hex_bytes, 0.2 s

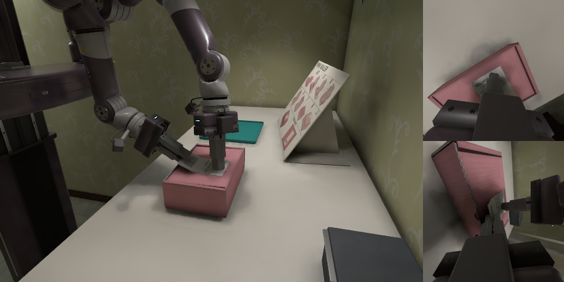R -76 275 588, 82 50 -26, 48 -86 -14, 8. L 9 280 554, 3 98 -22, -84 -10 -54, 0. Base. Camera 365, -1 37 93, 100 3 0

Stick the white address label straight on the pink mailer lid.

80A8177DA800800800DEA800800800800800800FFF800800800
